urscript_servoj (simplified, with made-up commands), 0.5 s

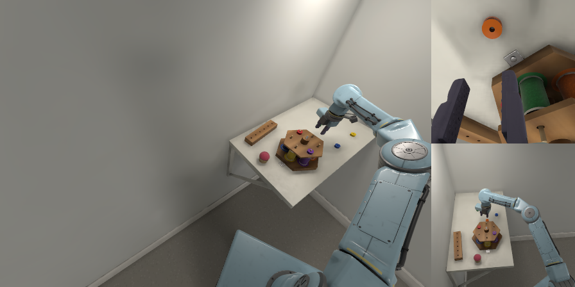R joints 22 70 64 54 152 -99 111, 738 -3 89, 0 1 -100, -83 -56 0, 35. Torso joints 522. Base. Camera 10 218 656, 59 28 -76, 43 -90 0
servoj([0.3883, 1.2256, 1.1243, 0.9492, 2.6527, -1.7240, 1.9420])
rq_move(132)
set_torso([0.522])
set_base([0.000, 0.000, 0.0000])

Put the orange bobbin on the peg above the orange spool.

servoj([0.4084, 1.3009, 1.0917, 0.9430, 2.5702, -1.6305, 1.8713])
set_base([0.000, 0.000, 0.0004])
